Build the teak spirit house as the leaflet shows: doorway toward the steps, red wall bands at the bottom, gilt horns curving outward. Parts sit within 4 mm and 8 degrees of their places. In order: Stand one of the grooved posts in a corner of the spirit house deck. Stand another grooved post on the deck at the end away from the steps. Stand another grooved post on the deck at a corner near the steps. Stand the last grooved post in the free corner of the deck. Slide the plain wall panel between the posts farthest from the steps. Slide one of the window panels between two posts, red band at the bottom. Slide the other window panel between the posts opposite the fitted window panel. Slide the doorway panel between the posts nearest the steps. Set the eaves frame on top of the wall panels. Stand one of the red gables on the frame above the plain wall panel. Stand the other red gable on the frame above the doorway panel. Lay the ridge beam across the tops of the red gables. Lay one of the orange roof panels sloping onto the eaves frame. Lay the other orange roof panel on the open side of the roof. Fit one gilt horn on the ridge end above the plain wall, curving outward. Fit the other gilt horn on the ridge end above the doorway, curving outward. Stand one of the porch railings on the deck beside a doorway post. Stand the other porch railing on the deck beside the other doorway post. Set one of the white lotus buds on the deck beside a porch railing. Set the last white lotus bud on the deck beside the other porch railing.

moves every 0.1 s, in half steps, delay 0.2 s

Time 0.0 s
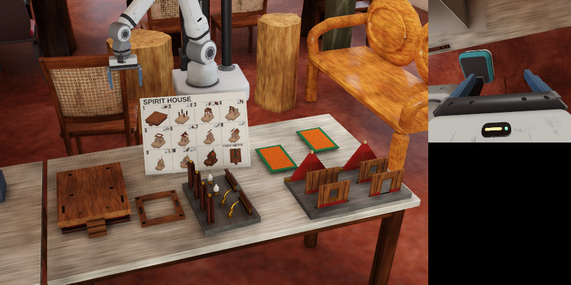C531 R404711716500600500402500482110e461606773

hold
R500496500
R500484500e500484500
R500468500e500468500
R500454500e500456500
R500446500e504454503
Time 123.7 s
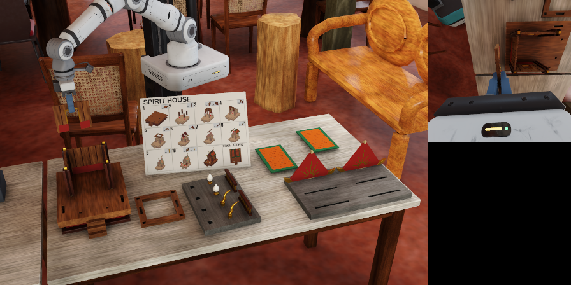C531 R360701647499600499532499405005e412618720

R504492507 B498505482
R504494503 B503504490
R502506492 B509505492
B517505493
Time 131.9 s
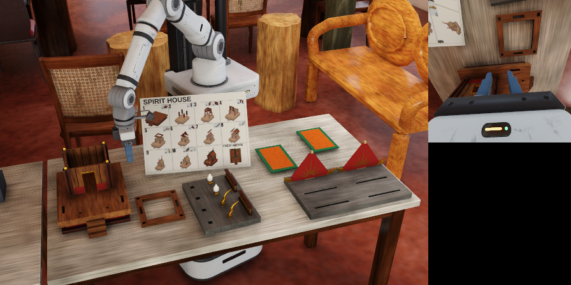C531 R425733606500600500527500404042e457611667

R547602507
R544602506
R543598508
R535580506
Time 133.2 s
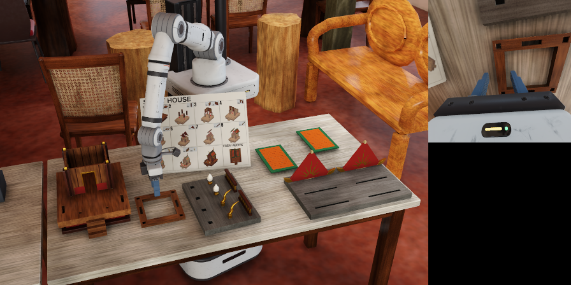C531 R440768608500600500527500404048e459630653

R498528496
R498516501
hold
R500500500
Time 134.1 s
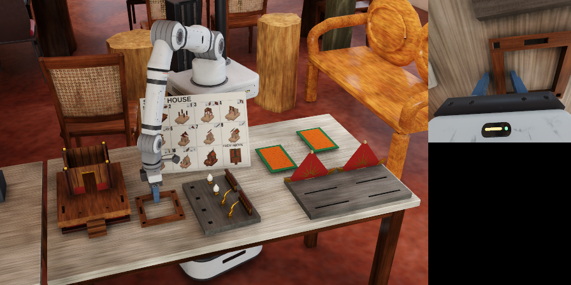C531 R440774607500600500527500404034e458635651

hold
hold
hold
hold
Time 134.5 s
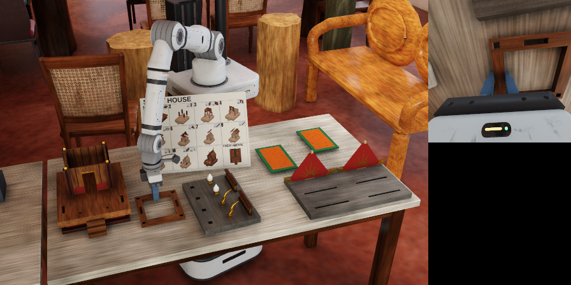C531 R440774607500600500527500404023e458635651

hold
R500492500
R501482502
R505470513500508500500
R511460528500518500500
R517442543500528500500
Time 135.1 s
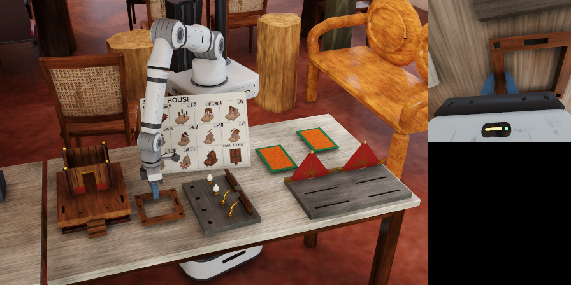C531 R440771608500600500525500403023e458632652

R522428554500534500500
R525420559500538500500
R525420564502538499500
R524420562502538499500
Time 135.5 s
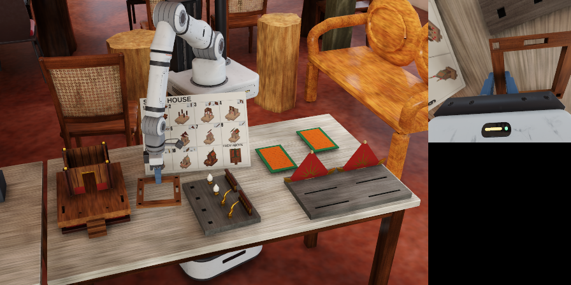C531 R444757619500600500502500400023e462616660

R524420562500540500500
R521420559500540500500
R513424554502540499500
R493432542502538499500
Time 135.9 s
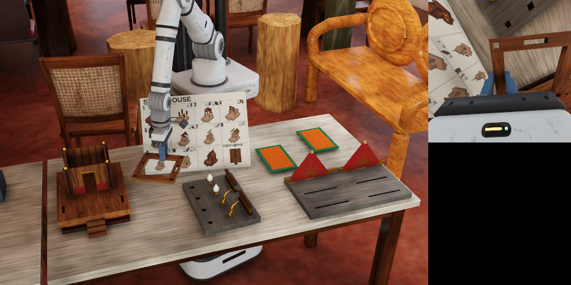C531 R449740631500600500474499403023e467600674

R474438528500538500500
R449446511500540500500
R428454498500540500500
R414460488500538500500
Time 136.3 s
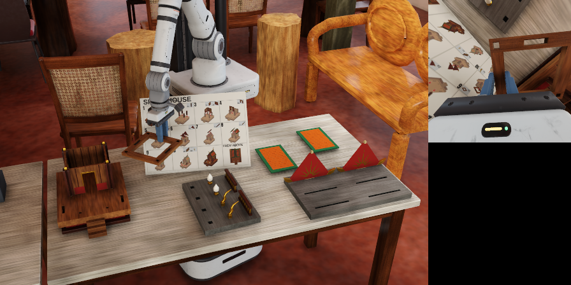C531 R445727638500600500448500415023e468591686

R407462484500538500500
R406464482500540500500
R405466481500540500500
R405470476499538503500
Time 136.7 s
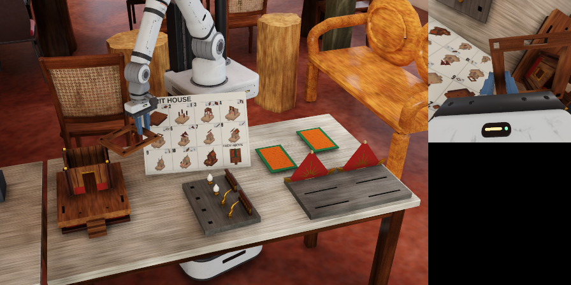C531 R426719635501600500426501433023e461592688

R409478470499538503500
R413492456500538500500
R420506448500538500500
R437516450499530503500
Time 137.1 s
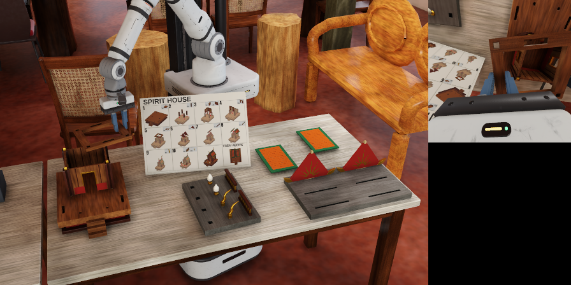C531 R404715627501600500408501460023e452598686

R458518459499520503500
R480510476498510501500
R493504490
hold
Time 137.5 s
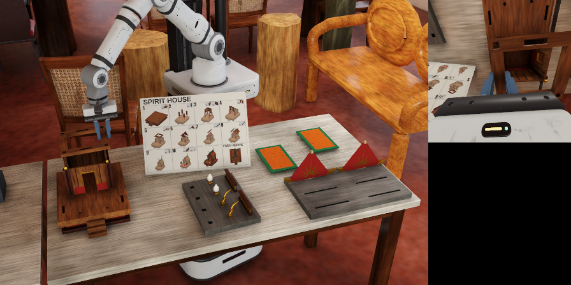C531 R397718620500600500404500472023e446606679

R501498502
hold
hold
hold
R500518500
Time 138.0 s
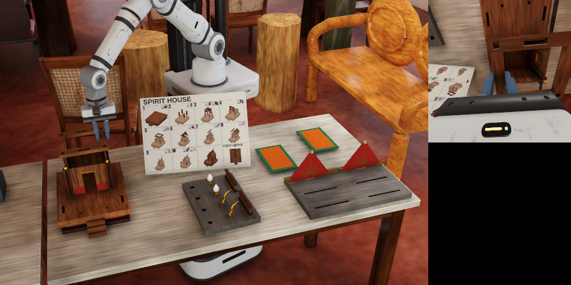C531 R397718620500600500404500472023e446606680

R501538497
R501548497
R502544499
R500532500
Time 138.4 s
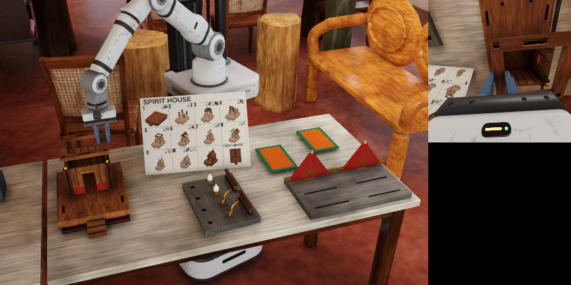C531 R397725620500600500404500472023e444609677

R500522500
R500518500
R501518502
R500512500
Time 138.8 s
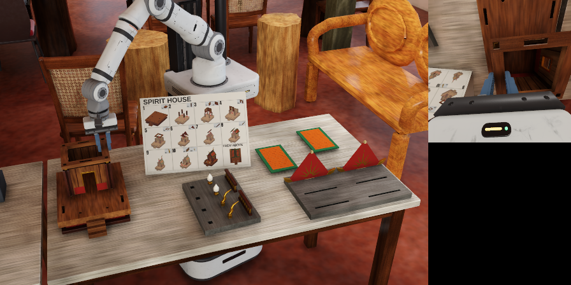C531 R397730620500600500404500472023e443612676

hold
hold
hold
R500502500500500500514
hold
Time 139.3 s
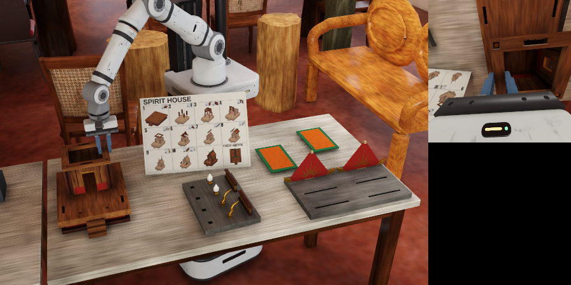C531 R397731620500600500404500472023e442612675

hold
hold
hold
hold
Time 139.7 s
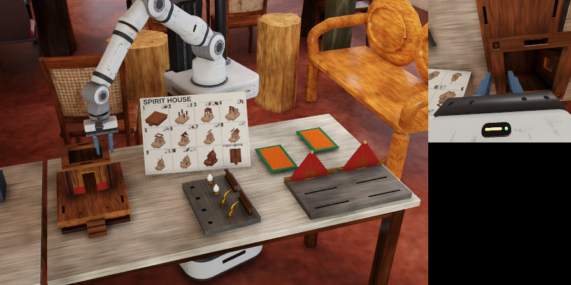C531 R397732620500600500404500472037e442613675

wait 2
R500474500
R503452501500496500495
R516442500500490500500
R535450502500482500500
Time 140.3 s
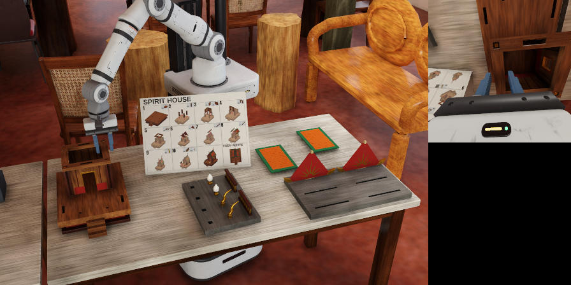C531 R397725620500600500405500470032e443610677

R567472502500478500500
R595492503500474500500
R611504504500474500500
R614506504502474499500
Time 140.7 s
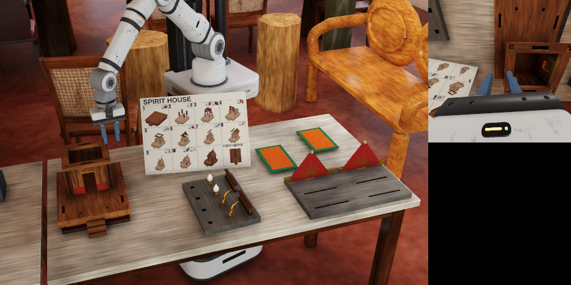C531 R410720620500600500410500457032e452602679

R614506504502474499500
R616504503500472500500
R616506503500472500500
R616506503500474500500
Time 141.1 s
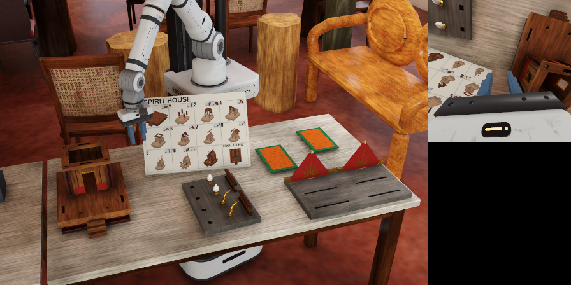C531 R434722621499600500420500440032e464597680

R613506503501474497500
R613504503499474498500
R614506504499474498500
R616506503500474500500
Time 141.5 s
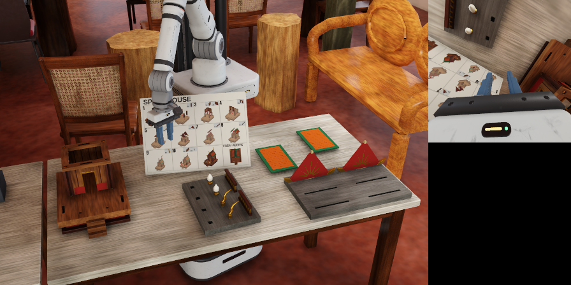C531 R458723621500600500433500426032e475593680

R616506503502472499500
R616504503501472497500
R614504504499474498500
R614506504500474500500
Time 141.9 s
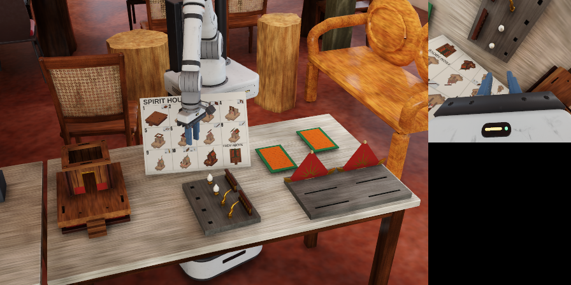C531 R485724622500600500451500413032e487592680

R616506503500474500500
R615506502501474497500
R613506503501472497500
R613506503499472498500
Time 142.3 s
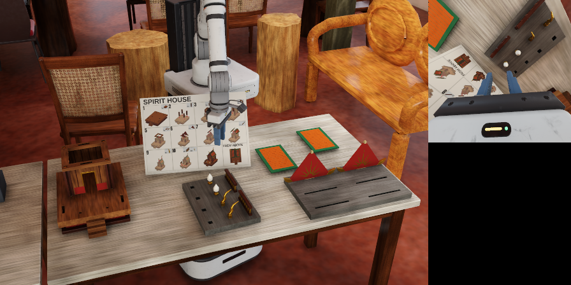C531 R506725623499600500466500406032e499593679

R616504503500474500500
R616504503500474500500
R615506502501474497500
R613506503501474497500
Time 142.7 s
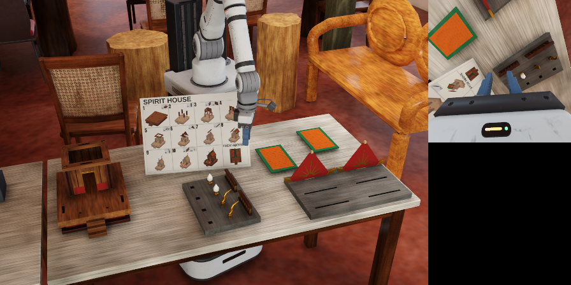C531 R530726623499600500485500401032e512595679

R614506504499474498500
R616506503500472500500
R616506503500472500500
R613506503501474497500
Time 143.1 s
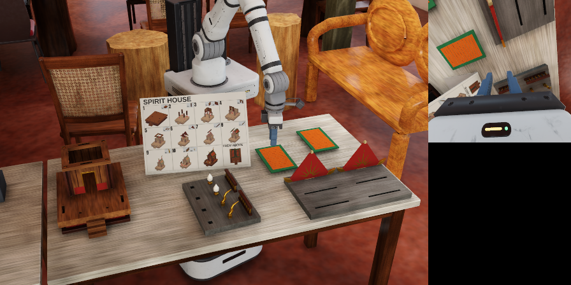C531 R554728624499600500504500400032e524600679

R611508504501474497500
R604512503499476498500
R579524503500482500500
R550530500500488500500
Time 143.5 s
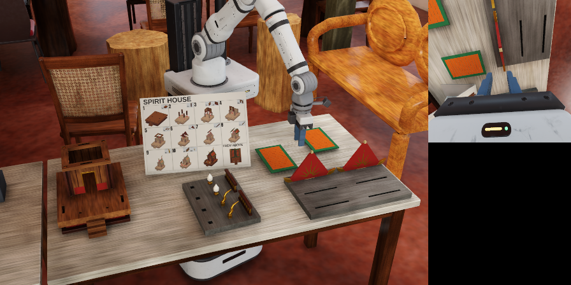C531 R577730625499600500523500403032e537606679

R522522499
R507508501
hold
hold
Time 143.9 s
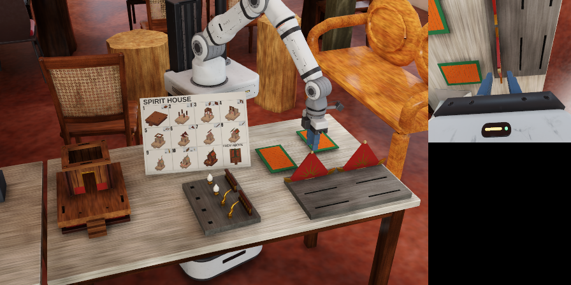C531 R584734625499600500528500404032e542611677

hold
R500522500499500498500
R501544502
R501562502
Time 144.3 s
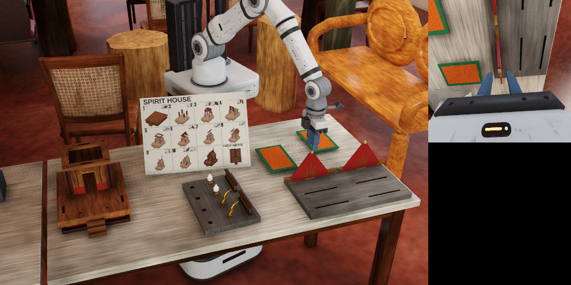C531 R584735625500600500528500404032e542612677

R502564499
R500562500
R500552500
R500530500
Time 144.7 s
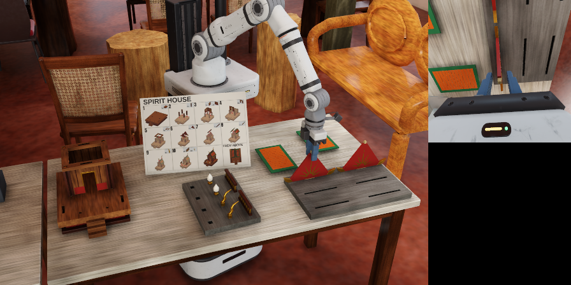C531 R584749625500600500528500404032e545619673

hold
hold
R498498501500500500468
hold
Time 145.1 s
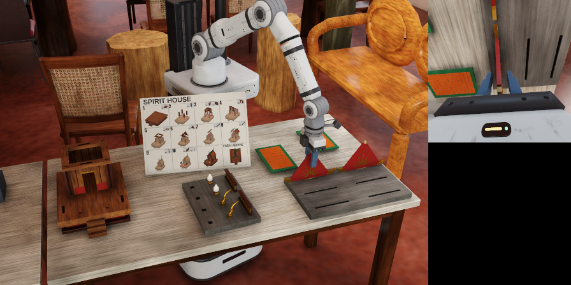C531 R584752625500600500528500404032e546622671

hold
hold
hold
hold
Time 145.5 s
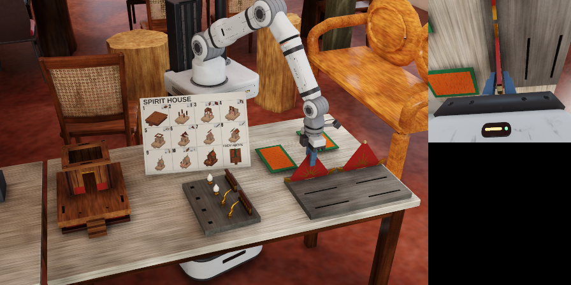C531 R584752625500600500528500404008e546622671

hold
hold
R500478500
R494454501
R474438503
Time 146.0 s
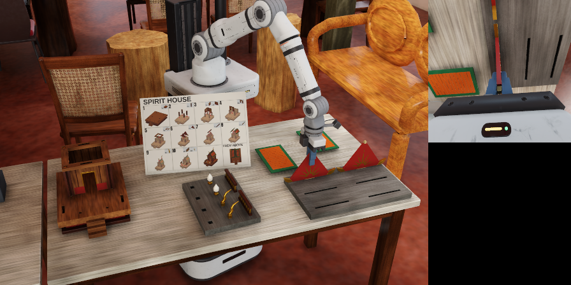C531 R584752625500600500528500404008e546621672

R449438503
R420450500
R399464502
R388474504
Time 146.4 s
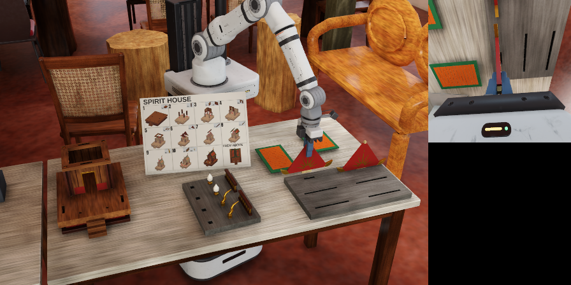C531 R574739625500600500528499404008e538610675

R386474503
R386474503
R388474504
R388474504
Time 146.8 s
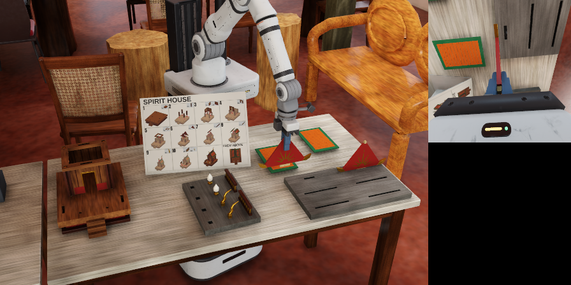C531 R554734626501600500528500404008e524601677

R387474502
R387474502
R388474504
R388474504
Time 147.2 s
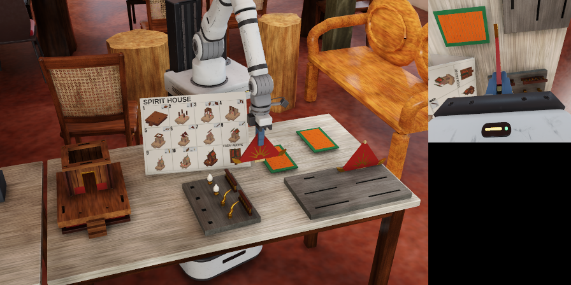C531 R530729626501600500528500404008e510594679

R386474503
R387474502
R387474502
R387474502
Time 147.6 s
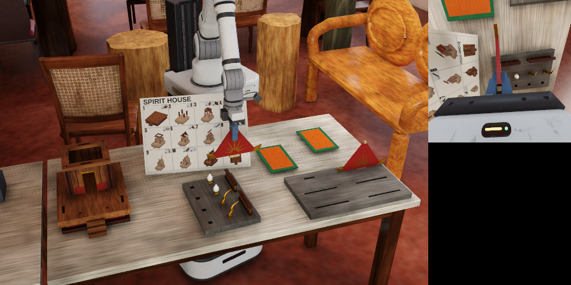C531 R507724627501600500528500404008e498590683

R387474502
R387474502
R387474502
R386474500
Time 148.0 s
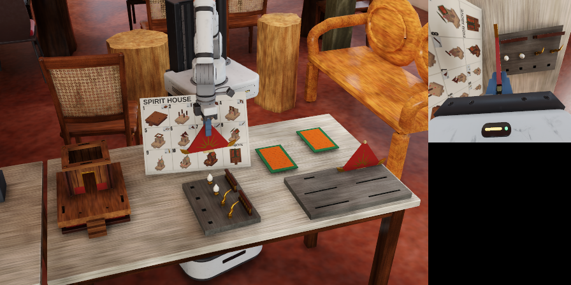C531 R483718628501600500528500404008e487587687

R386474500
R386474500
R386474500
R385474501
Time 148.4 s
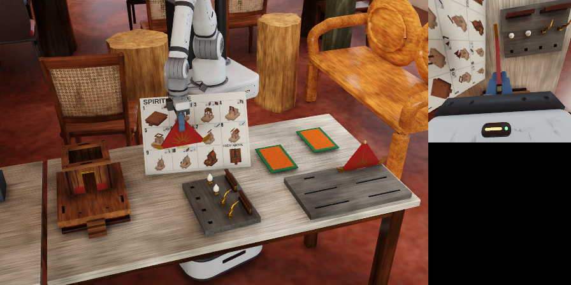C531 R460713628501600500528500404008e477587690

R386474503
R387474502
R387474502
R386474500
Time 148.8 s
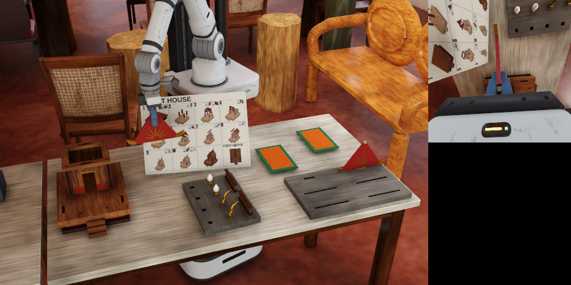C531 R436708629501600500528500404008e467588692

R387476502
R387476502
R387474502
R387474502
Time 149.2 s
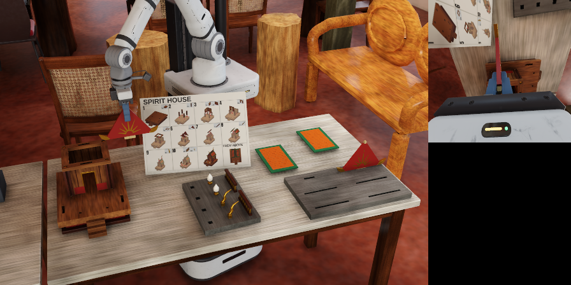C531 R413703630501600500528500404008e457592691

R390482503501500502500
R392504502
R401528501
R426542501
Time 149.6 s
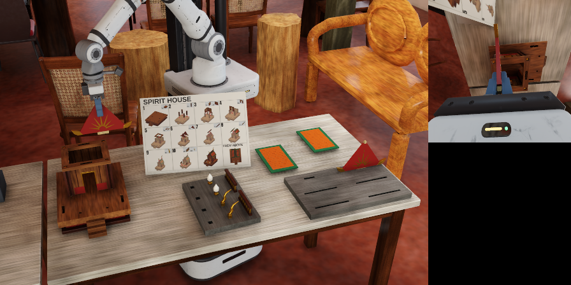C531 R389698630501600500528500404008e445599689

R455542501
R482526501499500503500
hold
hold
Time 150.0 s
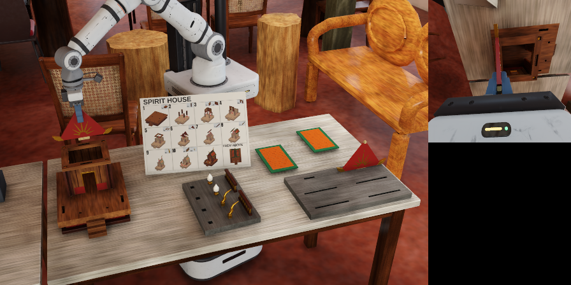C531 R375707631500600501528500404008e437607686

R502498499
hold
hold
hold
